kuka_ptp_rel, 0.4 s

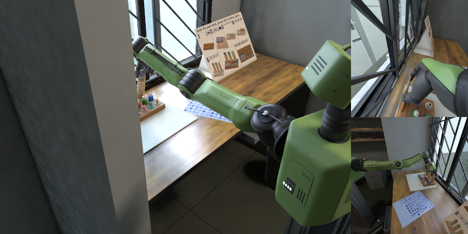R joints 58 79 31 -91 100, 199 -876 908, 24 -37 -90, -94 -33 -11, 26, tips 16 18 124, 15 72 125, 7 45 62, -10 43 56. Torso joints 480. Base. Camera 632 356 1552, -36 -74 -57, -89 45 -2

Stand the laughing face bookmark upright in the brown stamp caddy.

PTP_REL {A1 -8.90, A2 -1.74, A3 5.37, A4 -2.04, A5 4.66}
GRIP(10.6)
